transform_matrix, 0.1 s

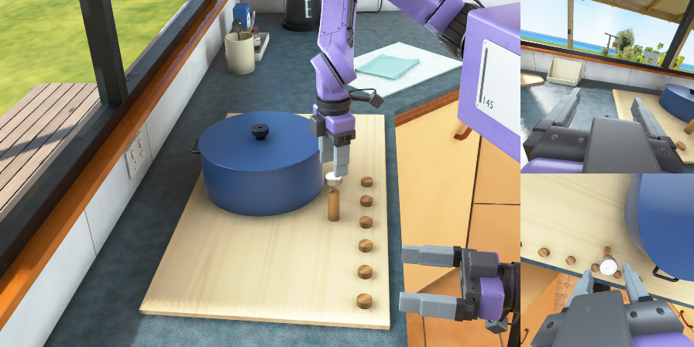R 428 -141 153, 0 0 -100, 7 -100 0, 55. L 498 292 212, 86 -50 0, -50 -86 0, 94. Base. Camera 876 905 817, -23 -83 -51, -95 30 -6
right matrix: 0.998 0.066 0.004 0.428 0.066 -0.998 0.000 -0.141 0.004 0.000 -1.000 0.153; gripper: 0.055
left matrix: -0.001 -0.502 0.865 0.498 0.004 -0.865 -0.502 0.292 1.000 0.003 0.003 0.212; gripper: 0.094
base: 0.000 0.000 0.000

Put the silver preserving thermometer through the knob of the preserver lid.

right matrix: 0.998 0.066 0.004 0.427 0.066 -0.998 0.000 -0.142 0.004 0.000 -1.000 0.145
left matrix: -0.001 -0.502 0.865 0.498 0.004 -0.865 -0.502 0.292 1.000 0.002 0.003 0.212
